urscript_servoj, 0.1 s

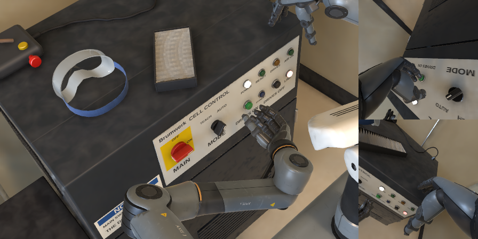R joints 11 84 22 127 81 -91 37, 486 -362 1011, 0 0 -100, 100 0 0, 96, tips 17 -13 122, 29 106 124, 6 107 125, -18 107 121. L joints 78 13 -103 105 -11 -80 -17, 472 -204 822, 98 -2 18, -10 77 63, 32, tips 17 -23 123, 26 -71 125, 6 -71 125, -15 -71 121. Torso joints 478. Camera -74 325 1736, 56 -32 -76, -63 -77 -14
servoj([0.1902, 1.4590, 0.3898, 2.2108, 1.4208, -1.5869, 0.6410]) # right
rq_move(0) # right
set_thumb([0.017, -0.013, 0.122]) # right
set_index([0.029, 0.106, 0.124]) # right
set_middle([0.006, 0.107, 0.125]) # right
set_ring([-0.018, 0.107, 0.121]) # right
servoj([1.3592, 0.2193, -1.7900, 1.8363, -0.1932, -1.3933, -0.2955]) # left
rq_move(171) # left
set_thumb([0.017, -0.023, 0.123]) # left
set_index([0.026, -0.071, 0.125]) # left
set_middle([0.006, -0.071, 0.125]) # left
set_ring([-0.015, -0.071, 0.121]) # left
set_torso([0.478])

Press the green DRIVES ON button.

servoj([0.1917, 1.4597, 0.3902, 2.2101, 1.4227, -1.5876, 0.6413]) # right
servoj([1.3780, 0.1637, -1.8006, 1.7516, -0.2133, -1.3680, -0.2888]) # left
set_middle([0.006, -0.071, 0.124]) # left
